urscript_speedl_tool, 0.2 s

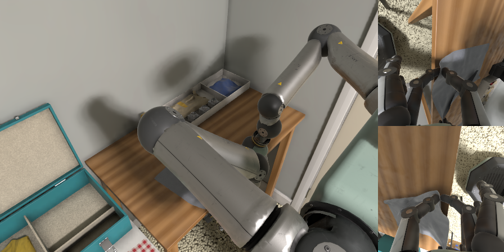R 196 830 664, -18 97 18, 78 25 -57, 0, tips 0 -11 144, 23 78 145, 0 6 144, -23 78 145. L 52 838 489, -35 87 35, -62 -49 62, 0, tips 0 9 146, 23 -82 143, 0 -5 148, -23 -87 142. Base. Camera 886, -2 69 72, 100 3 0

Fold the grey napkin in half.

speedl(in_tool([-0.004, -0.009, -0.045, 0.07, 0.06, 0.11]), a=5) # right
rq_move(255) # right
set_thumb([0.000, 0.000, 0.000]) # right
set_index([0.000, 0.000, 0.000]) # right
set_middle([0.000, 0.000, 0.000]) # right
set_ring([0.000, 0.000, 0.000]) # right
speedl(in_tool([0.023, 0.051, -0.057, 0.16, -0.01, 0.00]), a=5) # left
rq_move(255) # left
set_thumb([0.000, 0.000, 0.000]) # left
set_index([0.000, 0.005, 0.001]) # left
set_middle([0.000, 0.000, 0.000]) # left
set_ring([0.000, 0.000, 0.000]) # left
set_base([0.000, 0.000, 0.00])
